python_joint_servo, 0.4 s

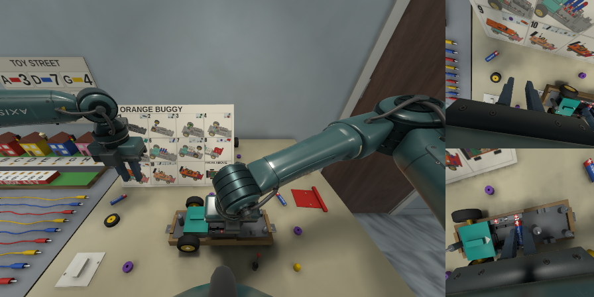R joints 102 17 -103 127 -104 81 111, 335 -18 58, 30 1 -95, 1 -100 -1, 13. L joints 129 54 -126 111 -71 80 50, 421 260 130, 0 0 -100, 3 -100 0, 25. Torso joints 276. Base. Head 0 35. Camera 117 0 441, 82 0 -57, 0 -100 0
right.servo_j([1.775, 0.302, -1.794, 2.224, -1.807, 1.421, 1.943])
right.gripper.move(0.013)
left.servo_j([2.245, 0.937, -2.193, 1.936, -1.233, 1.397, 0.872])
left.gripper.move(0.025)
torso.move(0.276)
base.move(0.000, 0.000, 0.000)
head.move(0.001, 0.610)

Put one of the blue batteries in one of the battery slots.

right.servo_j([1.764, 0.304, -1.801, 2.218, -1.812, 1.412, 1.928])
right.gripper.move(0.007)
head.move(0.004, 0.610)
